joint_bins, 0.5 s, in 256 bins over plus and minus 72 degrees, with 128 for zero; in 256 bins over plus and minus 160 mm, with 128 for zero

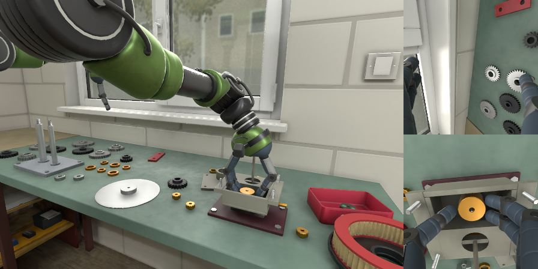R joints 10 -12 94 -40 -78 -91, 369 -340 80, 0 0 -100, 1 100 0, 38, tips 0 -28 145, 12 27 147, -12 26 147. L joints 5 2 112 -1 -111 -6, 563 260 288, 69 1 -72, -72 1 -69, 126, tips 0 75 145, 12 -74 147, -12 -74 147. Torso joints 823. Base. Camera -121 -441 315, 89 41 -21, 42 -91 2

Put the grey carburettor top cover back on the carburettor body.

128 127 135 129 124 124 79 128 128 128 128 128 128 128 128 128 128 128 128 128 128 128 255 128 128 128 128 128 128 128 128 128 128 128 128 128
